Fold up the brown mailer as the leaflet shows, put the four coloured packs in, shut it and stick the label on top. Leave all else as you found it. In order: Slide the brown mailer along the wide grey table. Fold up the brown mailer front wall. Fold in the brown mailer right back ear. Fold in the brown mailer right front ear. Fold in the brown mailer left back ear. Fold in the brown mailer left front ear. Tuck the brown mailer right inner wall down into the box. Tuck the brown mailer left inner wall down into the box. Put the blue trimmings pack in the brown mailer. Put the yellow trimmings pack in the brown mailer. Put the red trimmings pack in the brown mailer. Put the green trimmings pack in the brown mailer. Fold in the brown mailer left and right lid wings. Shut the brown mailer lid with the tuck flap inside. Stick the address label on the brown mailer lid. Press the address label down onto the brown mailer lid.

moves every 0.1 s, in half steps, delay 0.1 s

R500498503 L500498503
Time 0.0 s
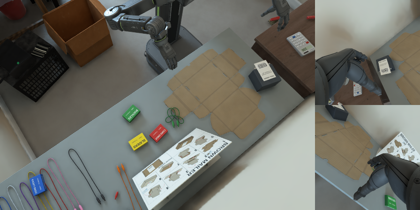C571 R520751402500600500564500423081t513490603i518589604m503590605r489590602l476588586e450739458 L632703421500600500436500577081t513510603i518411604m503410605r489410602l476412586e628666515

R500492503 L500492503
R500478503e502482499 L500480503e499484498
R501462502e500464500 L501464504e499466498
R501454502e498450501 L501454504e502452499
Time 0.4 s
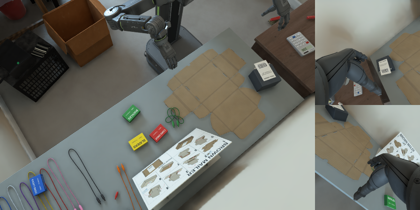C571 R520749402500600500564500423081t513490603i518589604m503590605r489590602l476588586e450739458 L632701421500600500436500577081t513510603i518411604m503410605r489410602l476412586e628665514

R501458504e500454503 L501458504e502456499
R501472504 L501472504
L500488503
hold
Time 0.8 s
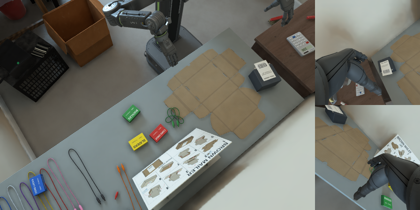C571 R520743402500600500564500423081t513490603i518589604m503590605r489590602l476588586e450731458 L632695421500600500436500577081t513510603i518411604m503410605r489410602l476412586e628657514

hold
B499498500
R500498503 B497491499
B494480497
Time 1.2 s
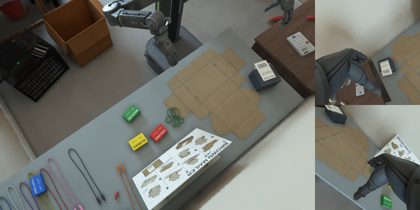C571 R520743402500600500564500423081t513490603i518589604m503590605r489590602l476588586e449731458 L632695421500600500436500577081t513510603i518411604m503410605r489410602l476412586e628658514

B491468495
B488458494
B486451493
B484446493
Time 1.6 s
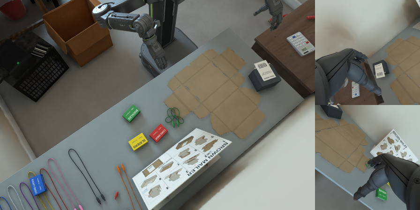C571 R504743396500600500563500422081t513490603i518589604m503590605r489590602l476588586e437731454 L616695413500600500437500578081t513510603i518411604m503410605r489410602l476412586e615657508

B483444492
B483444492
B484447492
B486452493
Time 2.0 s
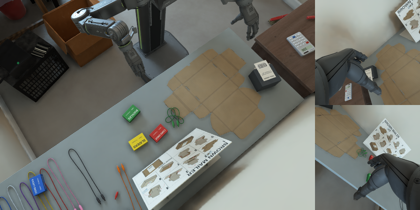C571 R477743387500600500561500421081t513490603i518589604m503590605r489590602l476588586e412731447 L589695402500600500439500579081t513510603i518411604m503410605r489410602l476412586e592658497

B488459494
B491468496
B494479497
B497490499
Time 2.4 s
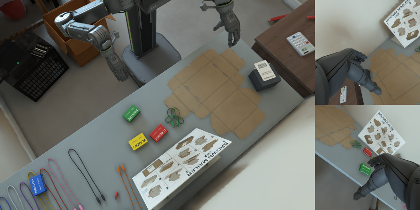C571 R458743381500600500560500420081t513490603i518589604m503590605r489590602l476588586e391731441 L570695394500600500440500580081t513510603i518411604m503410605r489410602l476412586e573658488

hold
hold
hold
hold
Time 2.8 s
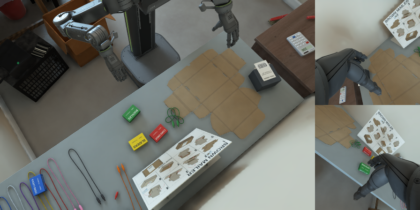C571 R458742381500600500560500420081t513490603i518589604m503590605r489590602l476588586e390731441 L571695394500600500440500580081t513510603i518411604m503410605r489410602l476412586e572658488

hold
hold
hold
hold
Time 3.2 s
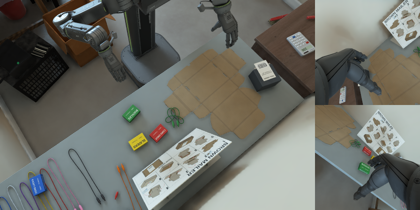C571 R458743381500600500560500420081t513490603i518589604m503590605r489590602l476588586e390731441 L570695394500600500440500580081t513510603i518411604m503410605r489410602l476412586e571658488

hold
hold
hold
Lt500502500i500497499m500499500
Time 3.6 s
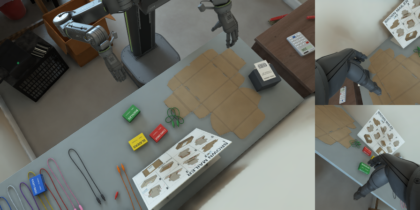C571 R458743381500600500560500420081t513490603i518589604m503590605r489590602l476588586e390731441 L570695394500600500440500580081t513510603i518411604m503410605r489410602l476412586e571658488

Lt500508496i500491495m500494497r500497499l500499499
Lt499514492i500485491m500490494r500490495l499494496
Lt498516489i500484489m500483489r500487492l499491493
Lt500513490i500486489m500488491r500486490l498485486
